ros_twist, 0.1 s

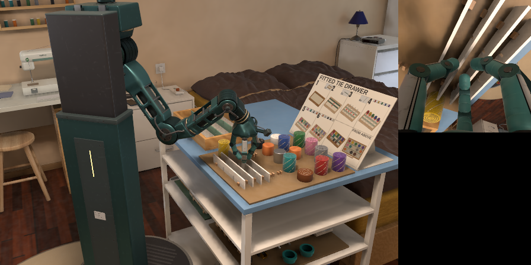R 116 -461 70, 0 0 -100, -70 71 0, 20, tips 0 -19 153, 16 10 152, -16 9 152. Base. Camera -1151 -758 724, 86 32 -39, 34 -94 -3

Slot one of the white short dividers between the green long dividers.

twist: {linear: {x: -0.003, y: -0.002, z: -0.058}, angular: {x: 0.00, y: 0.00, z: 0.00}}
gripper: {position: 0.021}
thumb: {thumb_x: 0.000, thumb_y: 0.000, thumb_z: 0.000}
index: {index_x: 0.000, index_y: 0.000, index_z: 0.000}
middle: {middle_x: 0.000, middle_y: 0.000, middle_z: 0.000}
cmd_vel: {linear: {x: 0.000, y: 0.000}, angular: {z: 0.00}}
